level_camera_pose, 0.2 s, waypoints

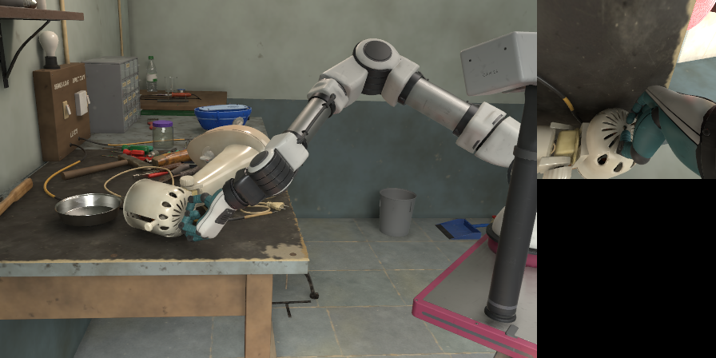R -175 398 980, -84 8 53, -18 89 -41, 6, tips 17 32 107, 18 62 108, 6 43 74, -10 40 66. Camera 457, 1 30 95, 100 -3 0
R456599495416508553482589459006t500500500i500500500m500500500r500500500

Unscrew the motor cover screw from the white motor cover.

R456599495415508553481588457000t500504500i500496500
